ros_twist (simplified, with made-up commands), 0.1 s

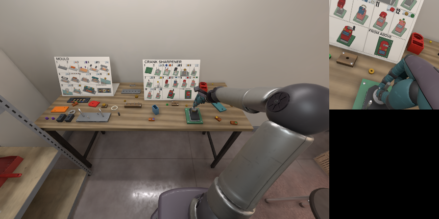R 615 -42 871, 7 34 -94, 99 -16 2, 0, tips 15 40 124, 16 54 125, 7 44 67, -10 41 60, -21 40 55. Base. Head 0 45. Camera 23 153 1417, 71 0 -71, 0 -100 0

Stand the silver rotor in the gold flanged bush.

twist: {linear: {x: 0.000, y: -0.002, z: -0.018}, angular: {x: 0.00, y: 0.00, z: 0.00}}
gripper: {position: 0.000}
thumb: {thumb_x: 0.000, thumb_y: 0.000, thumb_z: 0.000}
index: {index_x: 0.000, index_y: 0.000, index_z: 0.000}
middle: {middle_x: 0.000, middle_y: 0.000, middle_z: 0.000}
ring: {ring_x: 0.000, ring_y: 0.000, ring_z: 0.000}
little: {little_x: 0.000, little_y: 0.000, little_z: 0.000}
cmd_vel: {linear: {x: 0.000, y: 0.000}, angular: {z: 0.00}}
head: {pan: 0.00, tilt: 0.00}
